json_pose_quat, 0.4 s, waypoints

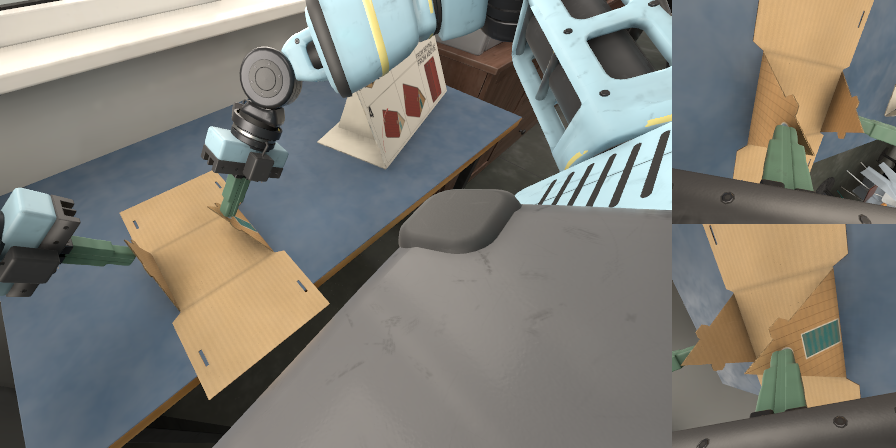R 528 -162 83, 8 57 -82, -12 -81 -57, 0. L 551 -6 95, -8 -56 -82, -11 -82 57, 0. Base. Camera 194 -55 428, 42 -46 -79, -74 -67 0
{"right": {"position": [0.528, -0.162, 0.083], "rotation": [0.300, -0.951, 0.068, -0.020], "gripper": 0.000}, "left": {"position": [0.551, -0.006, 0.095], "rotation": [0.297, 0.952, -0.064, -0.024], "gripper": 0.000}, "base": [0.000, 0.000, 0.000]}

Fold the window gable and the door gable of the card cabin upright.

{"right": {"position": [0.534, -0.126, 0.037], "rotation": [0.301, -0.951, 0.072, -0.021]}, "left": {"position": [0.551, -0.007, 0.095], "gripper": 0.001}}
